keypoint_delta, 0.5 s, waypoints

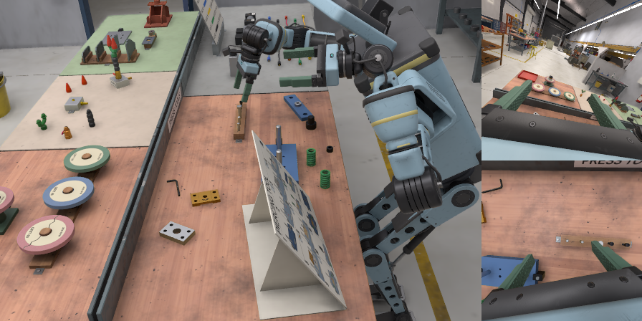R -54 823 1737, -31 95 -8, -23 0 97, 110. L 76 501 1175, -98 7 16, 15 -16 98, 110. Base. Camera 1013, -4 54 84, 100 7 0

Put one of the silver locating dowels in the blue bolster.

R490518500504504543523503465 L500500500 B500500500
